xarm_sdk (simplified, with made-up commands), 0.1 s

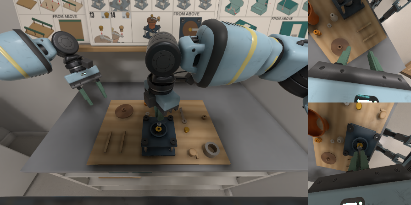R 409 -18 1048, 0 0 -100, -87 -50 0, 7. L 511 238 1031, -31 -31 -90, -71 70 0, 52. Base. Head 0 46. Camera 178 0 1349, 70 0 -72, 0 -100 0
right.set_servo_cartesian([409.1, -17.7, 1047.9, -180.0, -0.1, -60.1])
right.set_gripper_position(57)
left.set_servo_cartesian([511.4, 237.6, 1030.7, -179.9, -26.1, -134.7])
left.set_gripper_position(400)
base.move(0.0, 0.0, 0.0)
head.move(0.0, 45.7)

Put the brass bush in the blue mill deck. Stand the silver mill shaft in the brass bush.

right.set_servo_cartesian([408.2, -17.2, 1040.7, -180.0, -0.1, -60.1])
right.set_gripper_position(0)
left.set_servo_cartesian([511.3, 237.6, 1030.4, -179.9, -26.1, -134.8])
base.move(0.0, -0.1, 0.0)
head.move(0.0, 45.6)
